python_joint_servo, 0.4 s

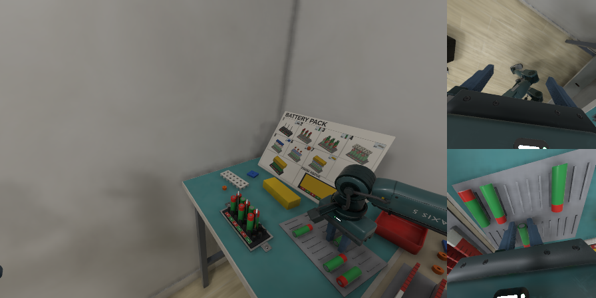R joints 85 41 -88 96 -101 90 -73, 499 -201 21, 8 -10 -99, 78 62 0, 24. L joints 82 135 -66 135 -73 99 -118, 141 469 140, 0 0 -100, 87 -50 0, 110. Torso joints 285. Base. Head 14 25. Camera 119 22 447, 88 22 -42, 24 -97 0
right.servo_j([1.476, 0.712, -1.544, 1.683, -1.767, 1.579, -1.268])
right.gripper.move(0.024)
left.servo_j([1.440, 2.360, -1.156, 2.354, -1.276, 1.733, -2.057])
left.gripper.move(0.110)
torso.move(0.285)
base.move(0.000, 0.000, 0.000)
head.move(0.245, 0.433)

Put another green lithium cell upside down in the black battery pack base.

right.gripper.move(0.009)
